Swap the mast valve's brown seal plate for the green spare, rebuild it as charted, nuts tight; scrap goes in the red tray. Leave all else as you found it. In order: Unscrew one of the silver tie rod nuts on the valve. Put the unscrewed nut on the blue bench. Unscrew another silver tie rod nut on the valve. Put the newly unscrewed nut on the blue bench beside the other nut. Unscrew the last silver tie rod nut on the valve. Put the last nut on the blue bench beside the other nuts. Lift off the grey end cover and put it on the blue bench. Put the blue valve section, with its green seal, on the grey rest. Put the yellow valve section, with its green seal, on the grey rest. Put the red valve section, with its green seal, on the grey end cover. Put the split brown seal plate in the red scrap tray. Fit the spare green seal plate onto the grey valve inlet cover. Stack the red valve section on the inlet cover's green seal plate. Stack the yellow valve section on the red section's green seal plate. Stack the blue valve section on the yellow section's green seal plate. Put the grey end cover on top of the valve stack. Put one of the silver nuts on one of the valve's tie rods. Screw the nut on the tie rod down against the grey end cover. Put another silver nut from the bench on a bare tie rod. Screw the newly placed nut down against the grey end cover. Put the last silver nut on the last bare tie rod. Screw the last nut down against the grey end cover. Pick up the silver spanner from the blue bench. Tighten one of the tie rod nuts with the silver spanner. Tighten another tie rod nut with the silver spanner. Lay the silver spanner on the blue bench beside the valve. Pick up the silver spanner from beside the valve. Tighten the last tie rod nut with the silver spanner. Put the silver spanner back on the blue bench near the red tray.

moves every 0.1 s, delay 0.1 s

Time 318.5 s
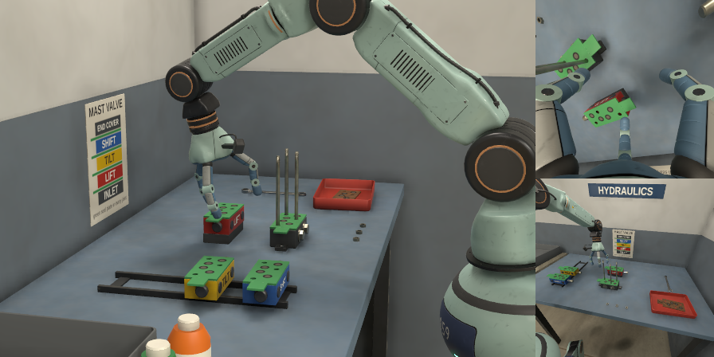C513 R476601643520598503403521491107t500438647i553531647m447531647e533505604

R483506523500529520500
R495507533501519513500
R505507540501509506500
R507506536
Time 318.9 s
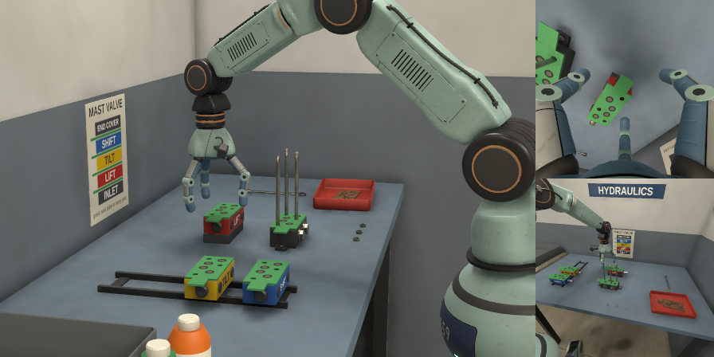C513 R472604657501600500402501522107t500438647i553531647m447531647e536506611

R506504524500501501500
R503502511
hold
R500500500
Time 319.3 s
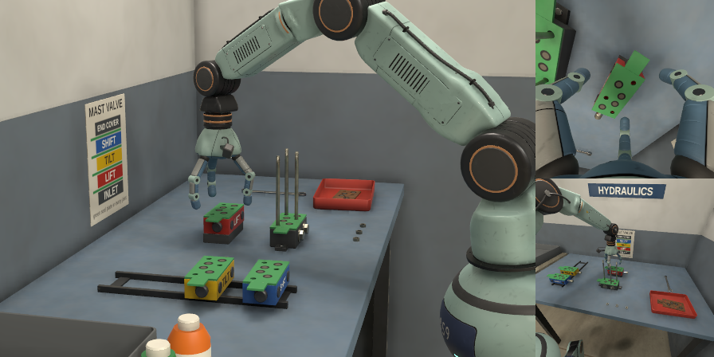C513 R473605663500600500403500523107t500438647i553531647m447531647e536508615

hold
R500501501t500496500i504502500m496502500
R498503507
R495506515
R492512520500501500500
